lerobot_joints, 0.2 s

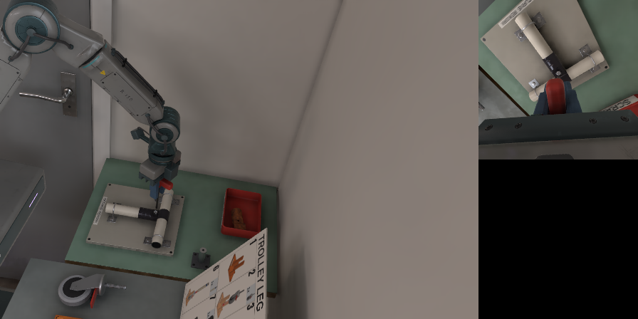R joints -40 27 -21 111 14 45 37, 489 178 124, -1 0 -100, 44 90 0, 17. Torso joints 499. Base. Camera 622 -705 1041, 5 76 -65, 98 10 19
{"j1.pos": -39.6, "j2.pos": 27.1, "j3.pos": -21.3, "j4.pos": 111.0, "j5.pos": 13.7, "j6.pos": 44.6, "j7.pos": 37.0, "grip.pos": 16, "t1.pos": 499.4, "forward.pos": 0.0, "left.pos": 0.0, "turn_left.pos": 0.0}

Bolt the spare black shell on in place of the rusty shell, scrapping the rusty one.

{"j1.pos": -35.0, "j2.pos": 27.9, "j3.pos": -20.0, "j4.pos": 106.5, "j5.pos": 12.4, "j6.pos": 48.1, "j7.pos": 28.6, "grip.pos": 0, "t1.pos": 499.4, "forward.pos": 0.0, "left.pos": 0.1, "turn_left.pos": 0.0}
